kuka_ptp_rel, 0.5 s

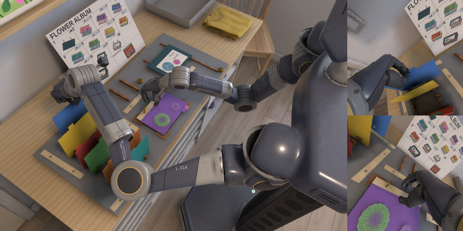R joints -15 29 -20 84 -12 -81 37, 541 -7 51, 0 2 -100, 100 -6 0, 30, tips 15 24 125, 24 69 126, 7 69 125, -10 40 66, -22 39 60. L joints 33 79 -69 61 55 -68 25, 693 236 198, 0 0 -100, -100 1 0, 0, tips 15 -40 124, 25 -50 125, 7 -51 124, -10 -42 56, -22 -41 51. Torso joints 601. Base. Camera 161 547 941, 24 -51 -83, -85 -53 7

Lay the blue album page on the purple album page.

R: PTP_REL {A1 4.84, A2 1.98, A3 2.18, A4 10.94, A5 3.58, A6 -10.58, A7 -8.71}
L: PTP_REL {A1 -12.81, A2 4.26, A3 -2.30, A4 0.13, A5 -3.18, A6 -4.43, A7 14.00}
